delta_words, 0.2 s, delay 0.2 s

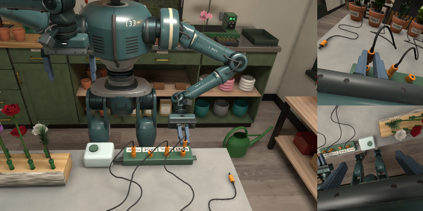R -239 333 630, 0 100 0, -100 0 -6, 110. L 128 639 696, 7 29 -95, -100 -1 -7, 14. Base. Camera 1562, 2 56 83, 100 -4 0

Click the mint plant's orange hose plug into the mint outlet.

R right 0 L down 4 near 1 tipnear 3 close 14 B500500500
